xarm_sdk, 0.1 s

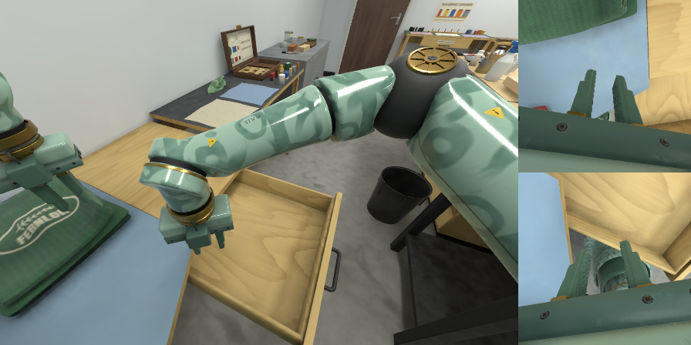R 373 88 924, 1 -1 -100, 20 -98 1, 38. L 431 339 1012, 0 -1 -100, 59 -80 1, 22. Base. Head -3 43. Camera 182 -4 1300, 73 -4 -68, -5 -100 0
right.set_servo_cartesian([373.1, 88.3, 924.1, 179.4, -0.2, 11.4])
right.set_gripper_position(292)
left.set_servo_cartesian([431.5, 339.3, 1012.4, 179.5, 0.0, 36.4])
left.set_gripper_position(173)
base.move(0.0, 0.0, 0.0)
head.move(-3.0, 43.0)

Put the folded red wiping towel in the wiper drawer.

right.set_servo_cartesian([373.4, 88.3, 924.0, 179.5, -0.2, 11.4])
left.set_servo_cartesian([431.7, 339.4, 1012.3, 179.5, 0.0, 36.4])
base.move(-0.6, 0.0, 0.3)
head.move(-3.2, 43.0)
